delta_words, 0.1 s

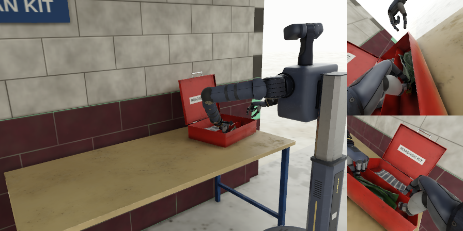R 541 542 1989, -46 88 7, -77 -44 46, 13, tips 15 27 125, 15 67 125, 6 43 74, -10 41 66, -21 39 59. L 334 642 1855, 10 96 28, -55 29 -78, 0, tips 15 -38 125, 17 -53 126, 7 -45 63, -10 -43 56, -22 -42 51. Base. Camera 697, -1 25 97, 100 4 0

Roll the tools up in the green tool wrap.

R left 18 down 6 away 7 tipaway 3 ccw 6 tipright 2 close 1t500500500i500500501m500500500r500500500l500500499 L right 2 down 2 near 3 cw 1 tipright 1t502480492i504521491m500500500r500500500l501501501 B500500500
